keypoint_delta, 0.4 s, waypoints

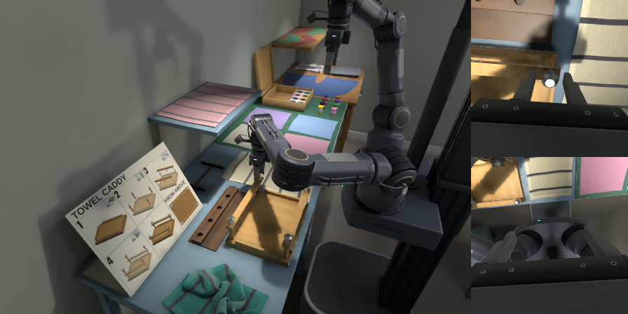R 325 277 1006, 0 100 0, 42 0 91, 110. L 93 678 923, 1 100 0, 41 0 91, 44. Base. Camera 794, 0 54 84, 100 0 0

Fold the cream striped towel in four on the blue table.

R500500500500500501500500501 L500474500 B500500500
